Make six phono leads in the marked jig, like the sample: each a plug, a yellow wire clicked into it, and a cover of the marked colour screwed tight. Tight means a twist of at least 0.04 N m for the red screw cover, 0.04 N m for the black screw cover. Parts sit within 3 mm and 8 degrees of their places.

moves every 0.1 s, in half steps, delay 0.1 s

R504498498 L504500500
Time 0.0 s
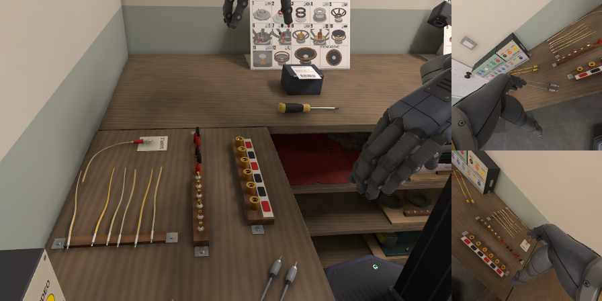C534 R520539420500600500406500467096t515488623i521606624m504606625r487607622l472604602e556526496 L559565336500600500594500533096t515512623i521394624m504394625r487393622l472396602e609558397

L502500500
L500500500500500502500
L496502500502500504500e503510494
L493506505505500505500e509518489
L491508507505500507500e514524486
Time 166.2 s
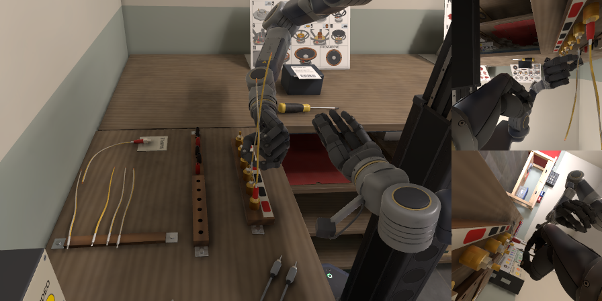C534 R518601385441531425579502439000t518537606i519551608m507544565r490542558l479541552e545560510 L547575384454454576461434436000t515459623i522449626m504450625r488449622l473447609e637569316

Rl500500502
hold
hold
hold
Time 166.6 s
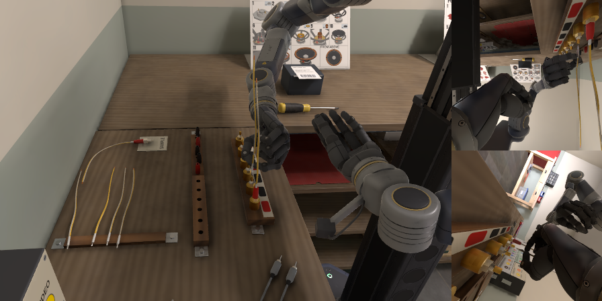C534 R518602385441531425579502439000t518537606i519551608m507543567r490541560l478541554e545560509 L547575384454454576461434436000t515459623i522449626m504450625r488449622l473447609e637569316

hold
hold
hold
hold
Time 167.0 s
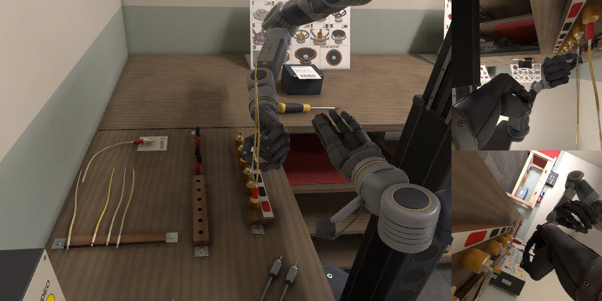C534 R518602385441531425579502439000t518537606i519551608m507543567r490541560l478541555e545560509 L547575384454454576461434436000t515459623i522449626m504450625r488449622l473447609e637569316

hold
R502500498
hold
hold
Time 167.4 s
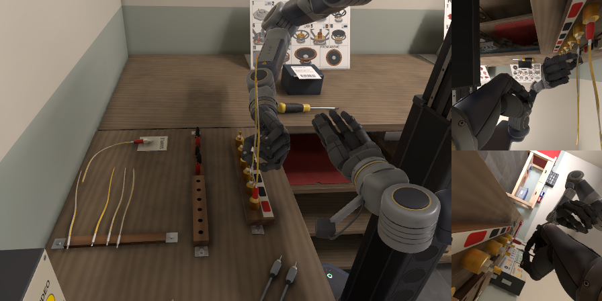C534 R518602385441531425579502439000t518537606i519551608m507543567r490541560l478541555e545560509 L547575384454454576461434436000t515459623i522449626m504450625r488449622l473447609e637569316

hold
R502500498500500496500
R502502498499500494500
R502506498
R502506500500500498500
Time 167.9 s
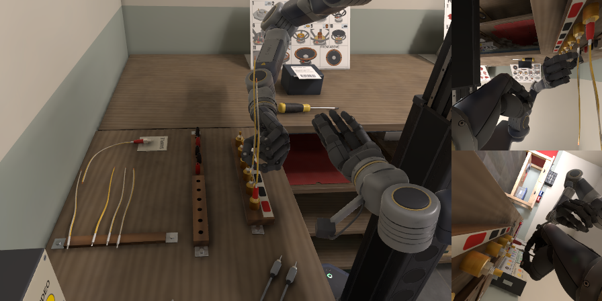C534 R518602384442533425579499439000t518537606i519551608m507543567r490541560l478541555e544561509 L547575384454454576461434436000t515459623i522449626m504450625r488449622l473447609e637569316

R502506500
R502506500
hold
R500504500
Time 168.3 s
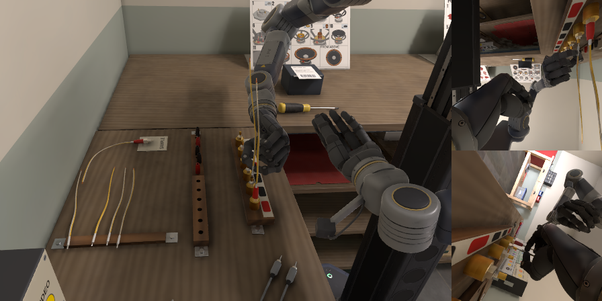C534 R519604384442533425579499439000t517537606i519551608m507543567r490541560l478541555e545562509 L547575384454454576461434436000t515459623i522449626m504450625r488449622l473447609e637569316

R500502500
hold
hold
hold
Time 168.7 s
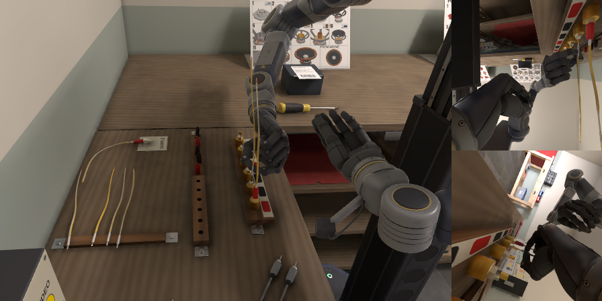C534 R518604384442533425579499439000t517537606i519551608m507543567r490541560l478541555e545562508 L547575384454454576461434436000t515459623i522449626m504450625r488449622l473447609e637569316

hold
hold
hold
hold
R502496500
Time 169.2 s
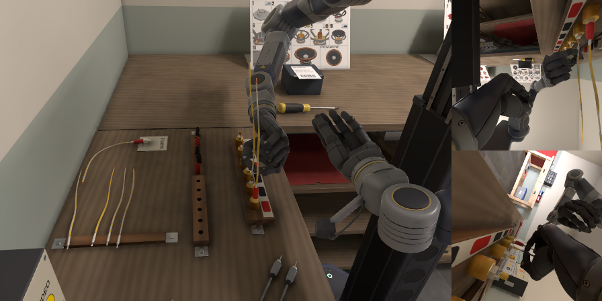C534 R518604384442533425579499439000t517537606i519551608m507543567r490541560l478541555e545562508 L547575384454454576461434436000t515459623i522449626m504450625r488449622l473447609e637569316

hold
R500494500
hold
R502496502
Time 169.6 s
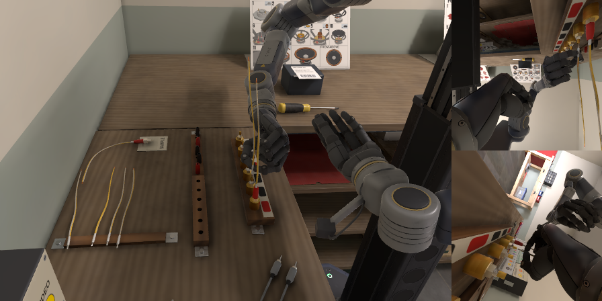C534 R518603384442533425579499439000t517537606i519551608m507543567r490541560l478541555e544561509 L547575384454454576461434436000t515459623i522449626m504450625r488449622l473447609e637569316

hold
R502500500
hold
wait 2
R502502500
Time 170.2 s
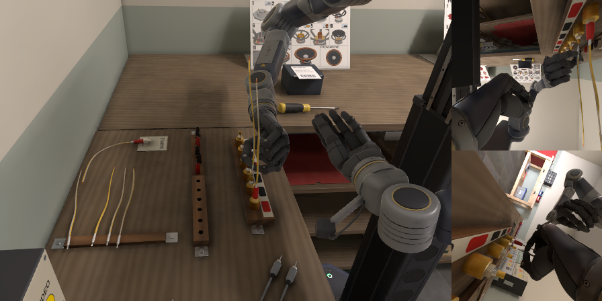C534 R518603384442533425579499439000t517537606i519551608m507543567r490541560l478541555e544561509 L547575384454454576461434436000t515459623i522449626m504450625r488449622l473447609e637569316

R502504500
R502504500
R502504502
R502504502
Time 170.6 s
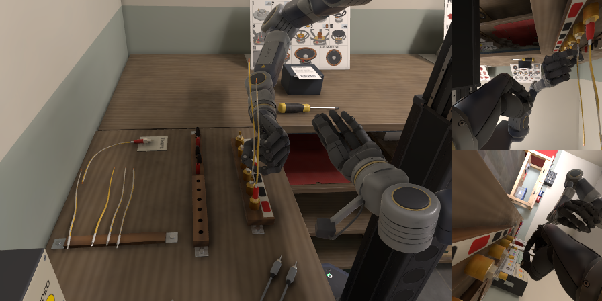C534 R519604384442533425579499439000t517537606i519551608m507543567r490541560l478541555e545562508 L547575384454454576461434436000t515459623i522449626m504450625r488449622l473447609e637569316

R500504500
hold
R502500500
hold
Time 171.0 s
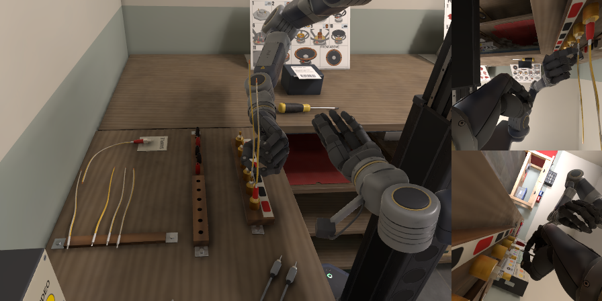C534 R518605384442533425579499439000t517537606i519551608m507543567r490541560l478541555e545562508 L547575384454454576461434436000t515459623i522449626m504450625r488449622l473447609e637569316

R502500500
hold
hold
hold
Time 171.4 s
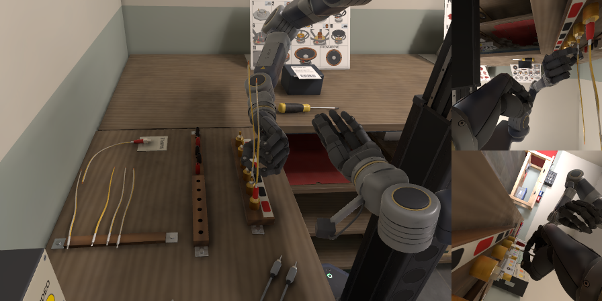C534 R518605384442533425579499439000t517537606i519551608m507543567r490541560l478541555e545562508 L547575384454454576461434436000t515459623i522449626m504450625r488449622l473447609e637569316

R502502500
R502504500t502505497i501495497m499500501
R502506500t502509495i502492495m499501500r500500499
R502508500t502511494i502490493m500501498r500501498l500500498
R502508500r500501497l500501498
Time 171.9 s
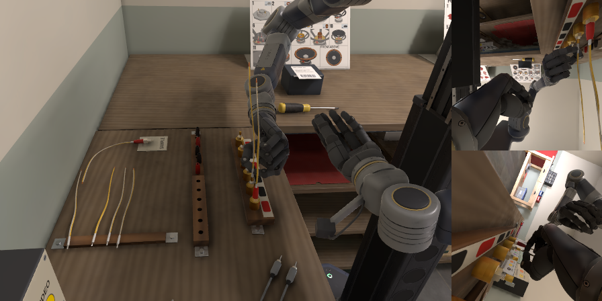C534 R519606384442533425579499439000t518537606i519551608m506544567r490541560l478541555e546563508 L547575384454454576461434436000t515459623i522449626m504450625r488449622l473447609e637569316

R500508502t503513493i503488492m500500497l500501498
R500508502t503515491i503486490m500501498r500501498l500501498
Rt504517489i504484488
Rt504520487i504482486m500500499
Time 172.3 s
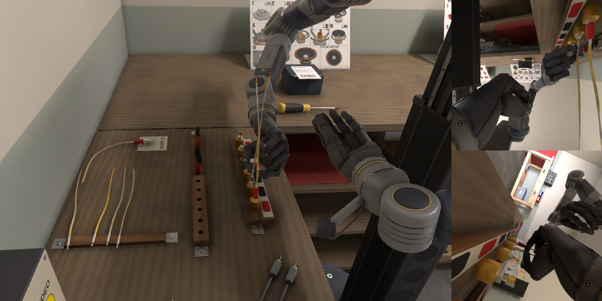C534 R519606384442532425579499439000t517538606i519551608m506545564r490543557l478542552e546564508 L547575384454454576461434436000t515459623i522449626m504450625r488449622l473447609e637569316

Rt505521486i505481484m500500499
Rt505522485i505480483
R500508500
hold
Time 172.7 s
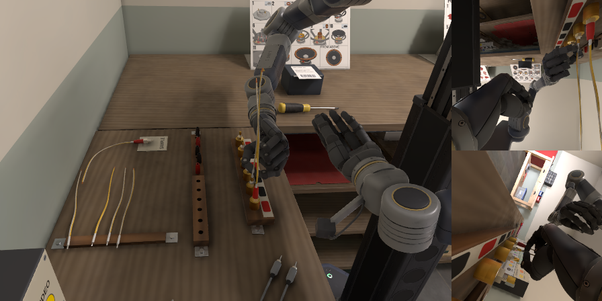C534 R519606384442532425579499439000t517538606i519551608m507545563r490543556l478542551e546564508 L547575384454454576461434436000t515459623i522449626m504450625r488449622l473447609e637569316

hold
hold
hold
hold
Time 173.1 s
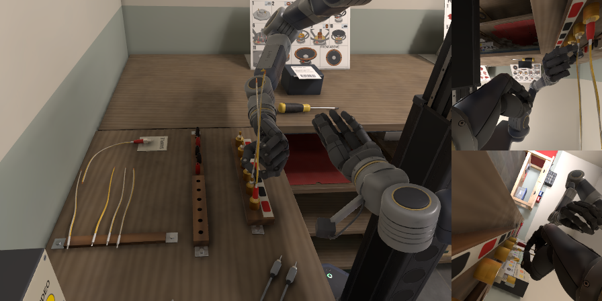C534 R519606384442532425579499439000t517538606i519551608m507545563r490543556l478542551e546564508 L547575384454454576461434436000t515459623i522449626m504450625r488449622l473447609e637569316

hold
R500502502
R500498502
R500496500
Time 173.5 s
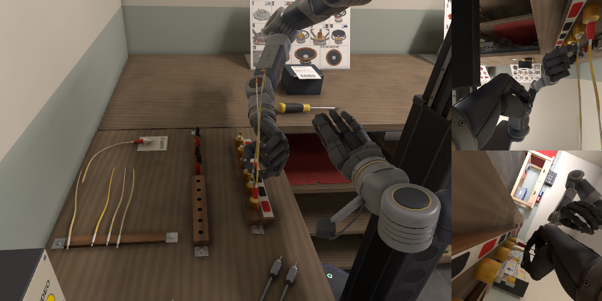C534 R519606384442533425579499439000t517538606i519551608m507545563r490543556l478542551e546563508 L547575384454454576461434436000t515459623i522449626m504450625r488449622l473447609e637569316

R502494500t505520486i505481484r499500499
R502496500t504516490i504484488m500500499r499501499l500500499
Rt504512493i503488491r500501498l500501499
Rt503511494i502490493r500501499
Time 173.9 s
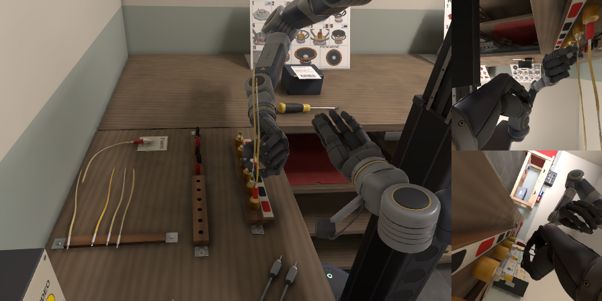C534 R519605384442533425579499439000t517538606i519551608m507545562r490543556l478542551e545563508 L547575384454454576461434436000t515459623i522449626m504450625r488449622l473447609e637569316

Rl501500500
Rr500500501
hold
hold
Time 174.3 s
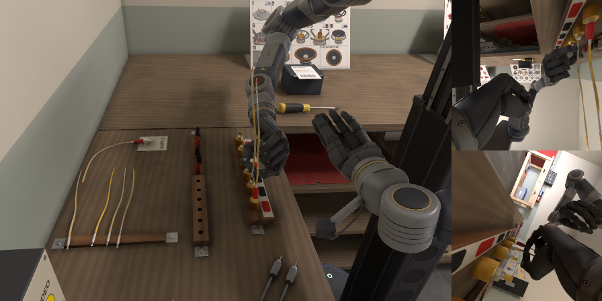C534 R518605384442533425579499439000t518538606i520551609m507545562r490544555l478542550e545563508 L547575384454454576461434436000t515459623i522449626m504450625r488449622l473447609e637569316

hold
hold
hold
R502500500t502507496i501493495m500500501
R502502500t500502499i500498499m500500501
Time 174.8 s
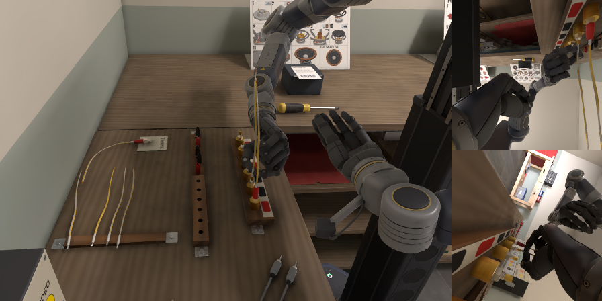C534 R519605384442533425579499439000t518538606i520551609m507545562r490544556l478542550e546563508 L547575384454454576461434436000t515459623i522449626m504450625r488449622l473447609e637569316

Rt500499500i500501500m500500499
Rt499497500i499503500m500500499
Rt500496500i500504500
R502500502t500493500i499510500m500499504r500499502l500499501
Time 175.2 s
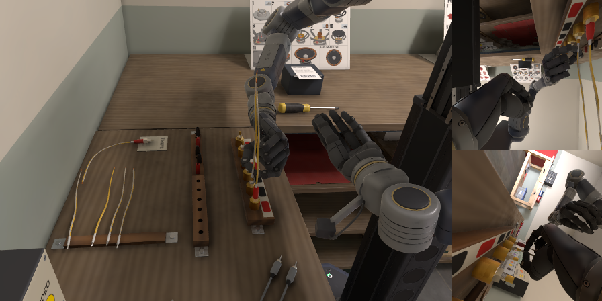C534 R519606384442533425579499439000t518537606i520552608m507545561r490544556l478542550e546563508 L547575384454454576461434436000t515459623i522449626m504450625r488449622l473447609e637569316

R514494512t500497500i499508500m500498507r500498505l501498505
R524486527502498500500m500498508r500496505l500498504
R520478544506490497500i499501499m500499507r500499504l501498505
R503474556512480497500m500501505r500501504l500500503
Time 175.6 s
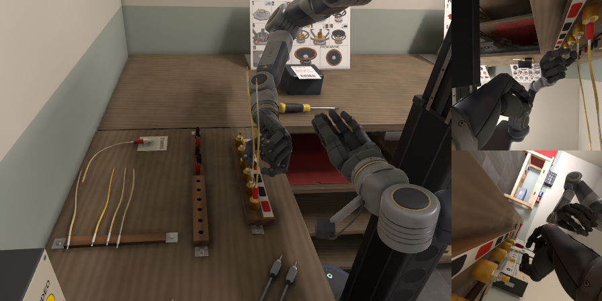C534 R521604387443533425579499439005t517532606i519562608m507543568r490541560l478540554e548560511 L547575384454454576461434436000t515459623i522449626m504450625r488449622l473447609e637569316

R475472558517472494500m500501504r500501504l500500503
R452472552521466491500r500500502l500500502
R441474546523462491500r500499501
R440476540523462491500r500499501l501500501
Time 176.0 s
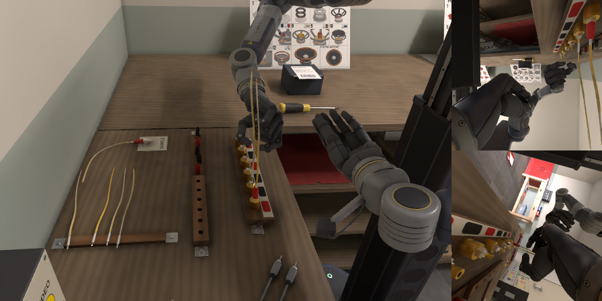C534 R517599399460545420590502456005t517532606i518562608m507544574r490541565l478540558e537540515 L547575384454454576461434436000t515459623i522449626m504450625r488449622l473447609e637569316

R447480531523466491500
R460484521519470492500
R479490511510482497500r500500501l500500501
hold
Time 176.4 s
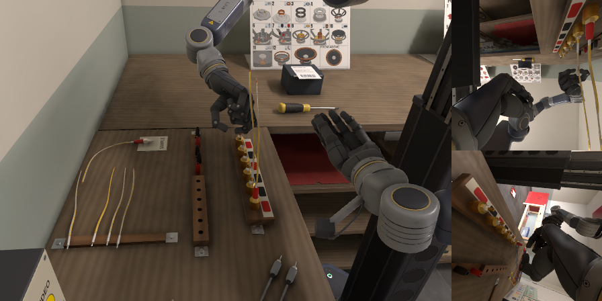C534 R506595406485561422598500482005t517532606i518562608m507544574r490540565l479539559e521526507 L547575384454454576461434436000t515459623i522449626m504450625r488449622l473447609e637569316

R502500502500500500500
hold
hold
hold
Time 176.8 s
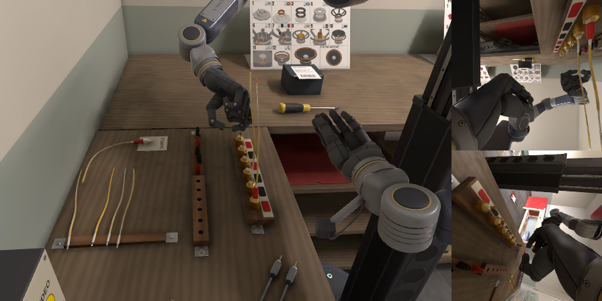C534 R506595407488561422599500484005t517532606i518562608m507544574r490540566l479539560e520526506 L547575384454454576461434436000t515459623i522449626m504450625r488449622l473447609e637569316

Rt501497504i499504506
Rt500485514i497518516
Rt500470517i497533516
Rt500465512i499533509
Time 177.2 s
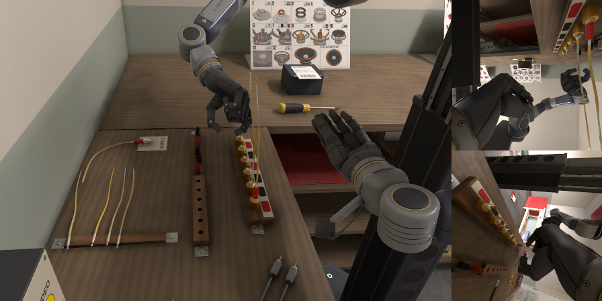C534 R506595407488561422599500484021t518523617i516575621m507544574r490540566l479539560e520526506 L547575384454454576461434436000t515459623i522449626m504450625r488449622l473447609e637569316

Rt499473503i500524500
Rt497486499
Rt497493498
hold
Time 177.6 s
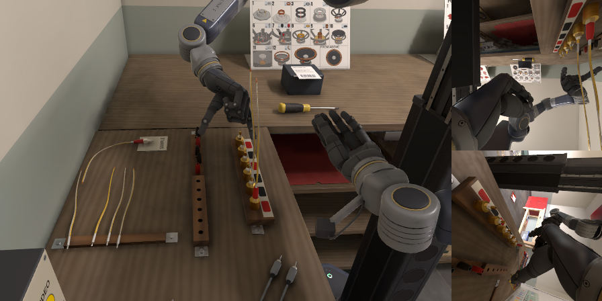C534 R506595407488561422599500484069t516490624i515605624m507544574r490540566l479539560e520526506 L547575384454454576461434436000t515459623i522449626m504450625r488449622l473447609e637569316

hold
R502500502t500502500i500499500
R497502510500496500500t500514502i500491502
R491506523500492500500t500517502i500484502
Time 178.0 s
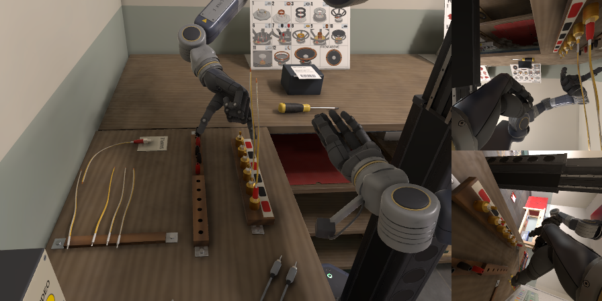C534 R505595407488561422599500485069t515490623i515604624m507544574r490540566l479539560e520526506 L547575384454454576461434436000t515459623i522449626m504450625r488449622l473447609e637569316

R486510534500492500500t500515501i500485501
R483512540500492500500t500511500i500489500
R481514545500490500500t500511500i500490500
R478516549502488500500t500512500i500489500
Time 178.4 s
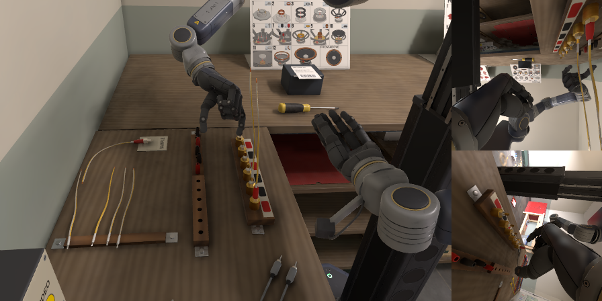C534 R502597415493561421600500491041t515509625i515586626m507544574r490540566l479539560e521527506 L547575384454454576461434436000t515459623i522449626m504450625r488449622l473447609e637569316

R476516553502488500500t500511500i500489500
R475516556500490502500t500509500i500488500
R475518558500490502500t500509500i500487500
R475520560500488500500t500509500i500494500
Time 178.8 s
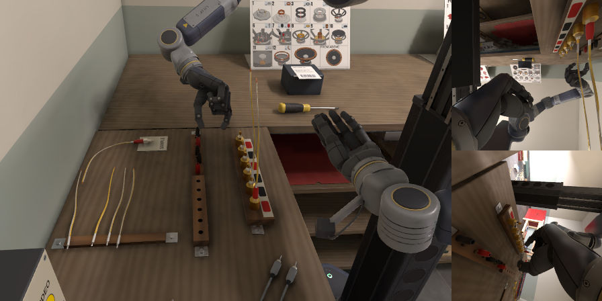C534 R496601427499561421600501499021t515522625i515571626m507544574r490540566l479539560e520528506 L547575384454454576461434436000t515459623i522449626m504450625r488449622l473447609e637569316

R475518558500488500500t500504500i500495500
R475518556502488500500t500501499i500497499
R476516553502490500500t501506498i501490498m500500499r500500499l500500499
R478516551500490500500t500502500i500499500m499500500r500499500l500499500
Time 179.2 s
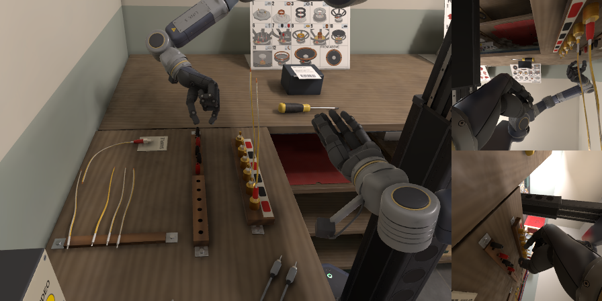C534 R491605440507561421600500509011t515528624i515564625m507544574r490540566l479539560e518531504 L547575384454454576461434436000t515459623i522449626m504450625r488449622l473447609e637569316

R480514547500490502500
R483512540502490500500
R486510532502490500500
R489508526500492502500r500501500
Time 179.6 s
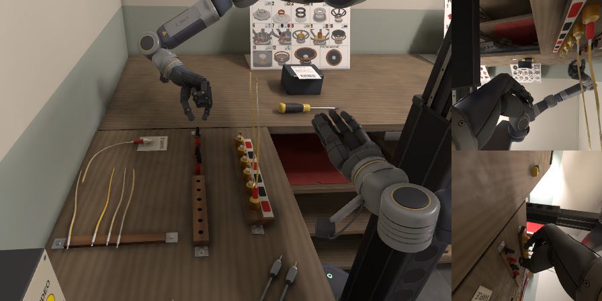C534 R486608451513561422599500516009t515529625i515563625m506544574r490540566l478538560e515534500 L547575384454454576461434436000t515459623i522449626m504450625r488449622l473447609e637569316

R494504513
hold
R502498500
hold
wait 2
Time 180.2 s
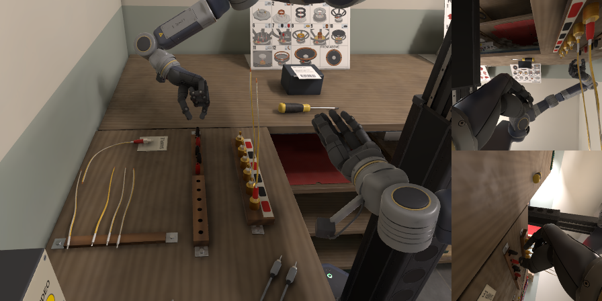C534 R485609453514562423598501519009t515529625i515563626m506544574r490540566l478538560e513535498 L547575384454454576461434436000t515459623i522449626m504450625r488449622l473447609e637569316

R503506496
R505512489
R506518485
R506522483
R506524483
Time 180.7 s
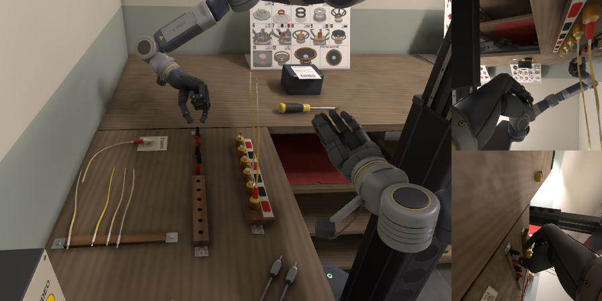C534 R485612451514562423598501519009t515529625i515563626m506544574r490540566l478538560e513537497 L547575384454454576461434436000t515459623i522449626m504450625r488449622l473447609e637569316

R504520485
R503514490
R503508494
hold
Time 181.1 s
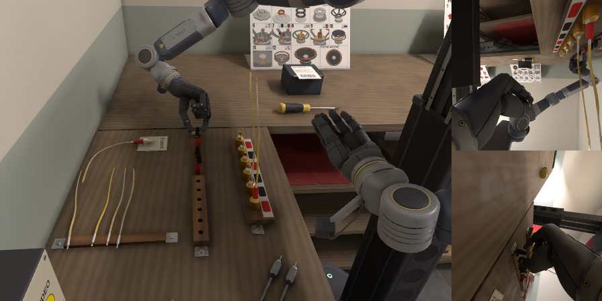C534 R486616448514562422598500519009t515529625i515563626m506544574r490540566l478538560e512540495 L547575384454454576461434436000t515459623i522449626m504450625r488449622l473447609e637569316

hold
hold
Rt500506500i500495500
hold
Rt500506500i501494500
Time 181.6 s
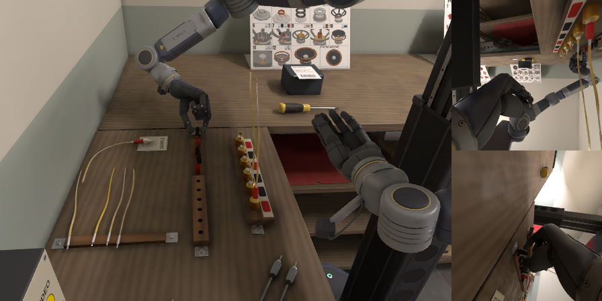C534 R486617448514562423598501519005t515532625i515561626m506544574r490540566l478538560e512540495 L547575384454454576461434436000t515459623i522449626m504450625r488449622l473447609e637569316

Rt500506500i501494500
Rt500502499i500498499
Rt501506497i501494497m501500498r500500498l501501498
Rt501507497i501493497m501500497r500500497
